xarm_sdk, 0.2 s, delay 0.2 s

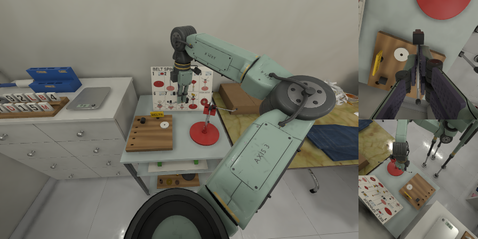R 712 -36 245, -1 3 -100, -93 -36 0, 4. Base. Head -3 45. Camera 236 -4 587, 70 -4 -71, -5 -100 0
arm.set_servo_cartesian([712.3, -36.2, 245.4, -179.8, 1.8, -68.8])
arm.set_gripper_position(25)
base.move(0.0, 0.0, 0.0)
head.move(-2.9, 45.4)

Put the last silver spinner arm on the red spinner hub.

arm.set_servo_cartesian([704.9, -117.3, 266.5, -179.9, 2.0, -104.3])
arm.set_gripper_position(0)
base.move(0.0, -0.2, 0.0)
head.move(-2.8, 45.4)
